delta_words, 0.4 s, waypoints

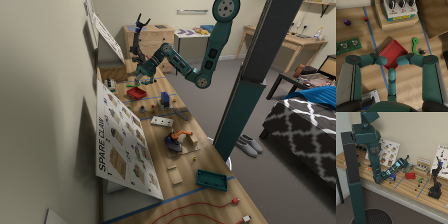R -157 456 820, -56 82 13, 38 11 92, 25, tips 0 -21 136, 18 10 136, -18 10 136. Base. Camera 565, 3 64 77, 100 -5 0

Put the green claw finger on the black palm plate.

R left 46 down 27 away 96 tipnear 5 cw 13 tipright 19 close 1i500500500m500500500 B500500500
